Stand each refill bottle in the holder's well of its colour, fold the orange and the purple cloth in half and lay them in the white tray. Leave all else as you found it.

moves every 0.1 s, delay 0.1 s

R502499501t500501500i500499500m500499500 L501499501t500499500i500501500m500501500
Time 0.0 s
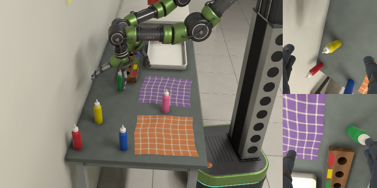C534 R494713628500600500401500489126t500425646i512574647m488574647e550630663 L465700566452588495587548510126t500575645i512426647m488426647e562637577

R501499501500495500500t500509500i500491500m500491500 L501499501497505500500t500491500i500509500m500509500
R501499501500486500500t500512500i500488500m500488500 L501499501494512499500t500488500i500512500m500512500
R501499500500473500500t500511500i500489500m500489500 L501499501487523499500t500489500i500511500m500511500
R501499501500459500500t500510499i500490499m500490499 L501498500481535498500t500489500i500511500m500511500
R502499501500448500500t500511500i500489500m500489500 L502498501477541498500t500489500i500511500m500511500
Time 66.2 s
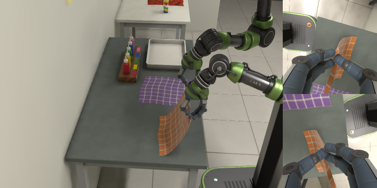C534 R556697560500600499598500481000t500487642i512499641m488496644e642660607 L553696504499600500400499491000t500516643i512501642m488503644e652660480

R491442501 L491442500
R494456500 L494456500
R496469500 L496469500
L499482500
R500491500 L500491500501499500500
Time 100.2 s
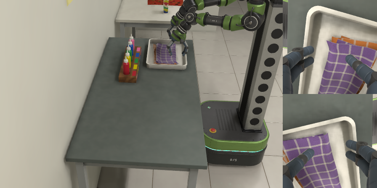C534 R561731754500600500598500479059t500461646i512538647m488538647e660661773 L557731699500600500400500493059t500539645i512462647m488462647e648662657

R512441497 L511441486
R515447497500501500500 L514447483
R515460497 L513460484500501500500
R512473498 L510473487
R508485499 L506485492
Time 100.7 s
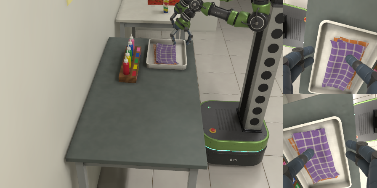C534 R566710753499600500598500478059t500461646i512538647m488538647e665661775 L561710693499600500400499494059t500539645i512462647m488462647e656661654

hold
hold
hold
hold
hold
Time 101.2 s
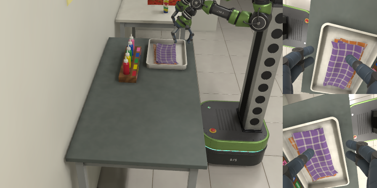C534 R567708753500600500598500478059t500461646i512538647m488538647e666660775 L562708692500600500400500494059t500539645i512462647m488462647e657661654

hold
hold
hold
hold
hold
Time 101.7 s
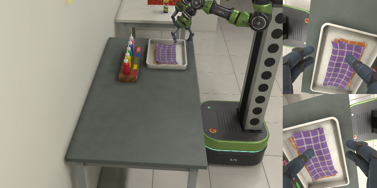C534 R567708753500600500598500478059t500461646i512538647m488538647e666660775 L562708692500600500400500494059t500539645i512462647m488462647e656661654

done
